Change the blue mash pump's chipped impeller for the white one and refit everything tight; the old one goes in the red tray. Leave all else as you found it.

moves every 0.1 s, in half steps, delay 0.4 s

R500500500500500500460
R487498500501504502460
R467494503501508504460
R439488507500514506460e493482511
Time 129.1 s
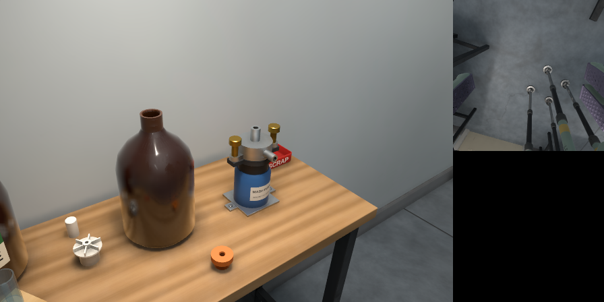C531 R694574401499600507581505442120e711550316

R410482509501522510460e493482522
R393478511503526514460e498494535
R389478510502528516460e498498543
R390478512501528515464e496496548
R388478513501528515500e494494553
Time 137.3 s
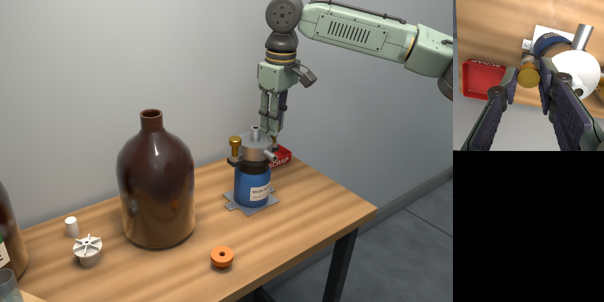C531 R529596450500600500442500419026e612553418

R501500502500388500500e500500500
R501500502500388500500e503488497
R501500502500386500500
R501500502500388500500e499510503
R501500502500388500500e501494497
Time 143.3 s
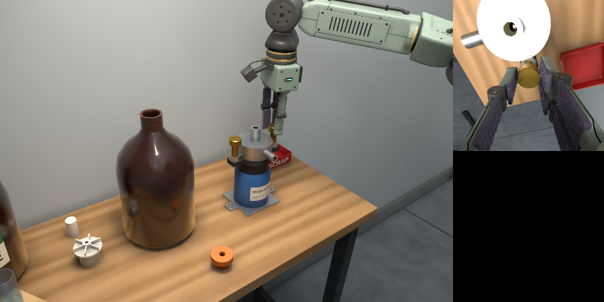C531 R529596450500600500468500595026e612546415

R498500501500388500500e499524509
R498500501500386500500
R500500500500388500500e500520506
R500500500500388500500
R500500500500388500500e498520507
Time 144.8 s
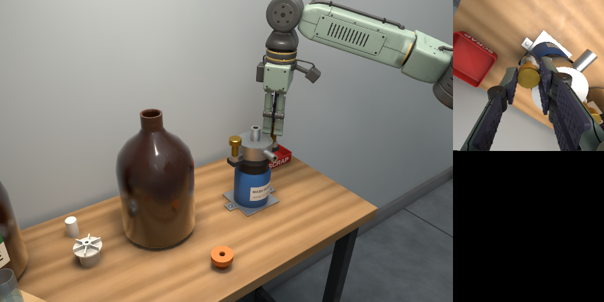C531 R529596450500600500481500402026e611557419

R501500502500388500500e497512503
R501500502500388500500e501492497
R501500502500390500500e501490497
R501500502500386500500
R501500502500388500500e497510503
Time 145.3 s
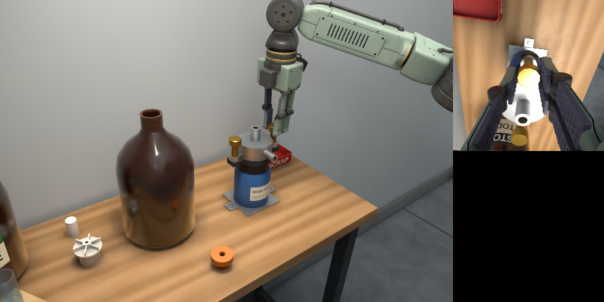C531 R529596450500600500576500435026e611558420

R501500502500386500500e501486496
R501500502500388500500
R501500502500388500500e499508503
R501500502500410500500
R501500502500450500500
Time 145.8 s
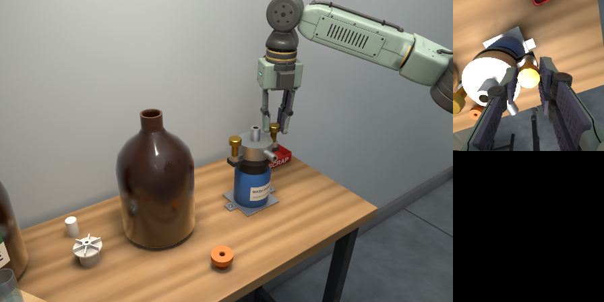C531 R529596450500600500595500533026e611558420

R501500502500482500500
R501500502500494500500
hold
hold
R501500502500502500511
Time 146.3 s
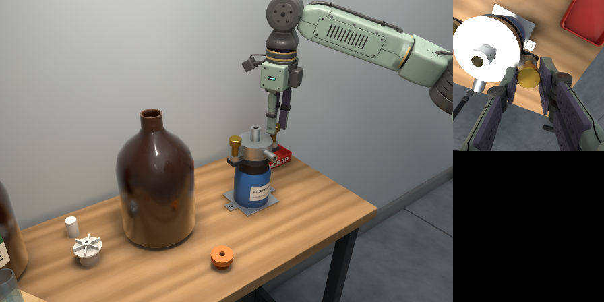C531 R529596450500600500548500588026e611559420

hold
hold
hold
R497498499500508500500
R498500501500546500500e502484495
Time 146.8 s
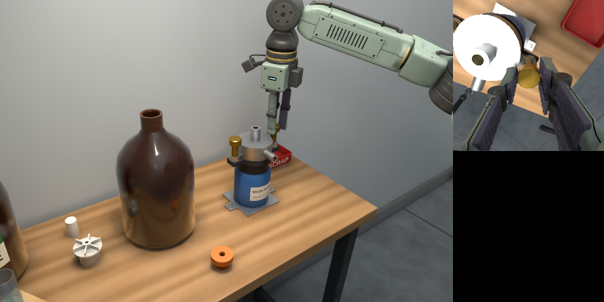C531 R529596450500600500546500589028e611559420

R500500500500588500500
R502500499500610500500e506482494
R500500500500610500500
R500500500500612500500e504478492
R500500500500614500500
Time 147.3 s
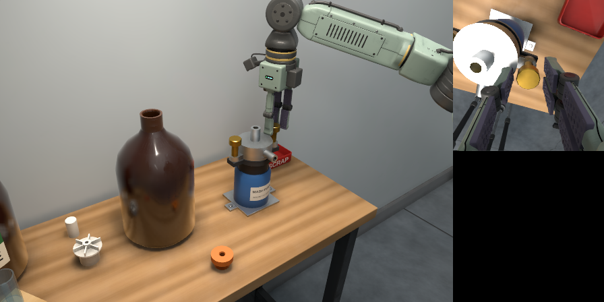C531 R529596450500600500566500575037e611558420

R500500500500612500500e504478492
R500500500500612500500
R500500500500614500500e501476491
R500500500500612500500
R500500500500614500500
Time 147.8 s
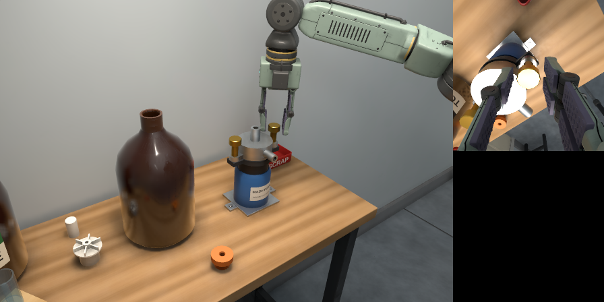C531 R529596450500600500598500482037e612553418

R500500500500610500500e500500500
R500500500500610500500
R500500500500614500500
R500500500500614500500e500500500
R500500500500612500500
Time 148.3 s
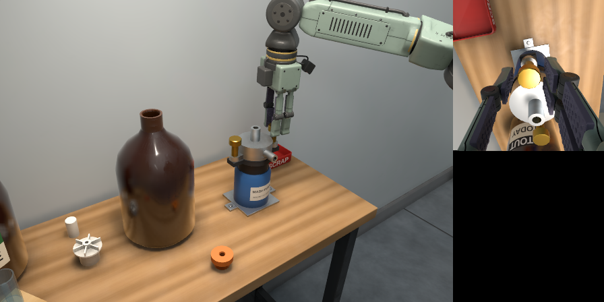C531 R529596450500600500534500406037e612548416

R500502500500612500500
R500500500500614500500e500500500
R500498500500614500500
R500500500500610500500e501506502
R500500500500612500500
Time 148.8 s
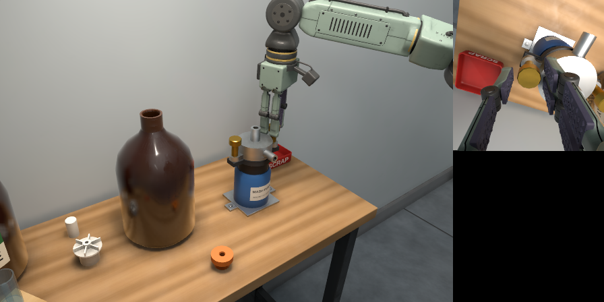C531 R529596450500600500436500423037e612548416

R499500498500610500500
R500500500500614500500e500500500
R500500500501612502500
R500502500501612502500e503508503
R500500500500606500500
